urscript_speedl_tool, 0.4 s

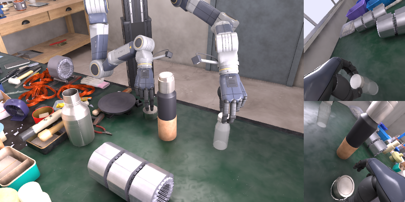R -38 567 873, 0 100 0, -3 0 -100, 89, tips 15 -5 124, 24 99 126, 6 99 125, -10 40 66, -22 39 60. L 215 501 661, 0 100 0, -3 0 100, 32, tips 15 -23 124, 24 -70 125, 6 -70 125, -10 -43 56, -22 -42 51. Camera 646, -3 55 84, 100 5 0

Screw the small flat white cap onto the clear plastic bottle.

speedl(in_tool([-0.002, 0.000, 0.050, 0.00, 0.00, 0.00]), a=5) # right
rq_move(18) # right
set_thumb([0.000, 0.000, 0.000]) # right
set_index([0.000, 0.000, 0.000]) # right
set_middle([0.000, 0.000, 0.000]) # right
set_ring([0.000, 0.000, 0.000]) # right
set_little([0.000, 0.000, 0.000]) # right
speedl(in_tool([0.002, 0.000, 0.013, 0.01, -0.01, 0.00]), a=5) # left
rq_move(211) # left
set_thumb([0.000, 0.000, 0.000]) # left
set_index([0.000, 0.000, 0.000]) # left
set_middle([0.000, 0.000, 0.000]) # left
set_ring([0.000, 0.000, 0.000]) # left
set_little([0.000, 0.000, 0.000]) # left
